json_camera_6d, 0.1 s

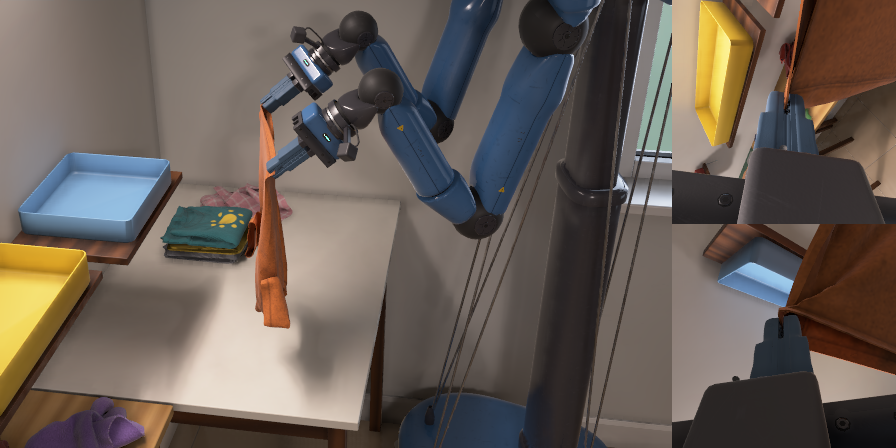R -130 -236 1854, -78 61 14, 48 73 -49, 2. L -103 -97 1623, -80 55 24, 60 66 46, 3. Base. Camera 1232, 0 -86 -51
{"right": {"position": [-0.130, -0.236, 1.854], "rotation": [0.405, 0.314, 0.859, 0.480, 0.726, -0.492], "gripper": 0.002}, "left": {"position": [-0.103, -0.097, 1.623], "rotation": [-0.098, -0.512, 0.853, 0.597, 0.656, 0.462], "gripper": 0.003}, "base": [0.000, 0.000, 0.000]}

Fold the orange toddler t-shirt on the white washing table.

{"right": {"position": [-0.130, -0.236, 1.855], "rotation": [0.406, 0.314, 0.859, 0.480, 0.726, -0.492], "gripper": 0.001}, "left": {"position": [-0.103, -0.098, 1.623], "rotation": [-0.099, -0.512, 0.853, 0.596, 0.656, 0.463], "gripper": 0.001}, "base": [0.000, 0.000, 0.000]}
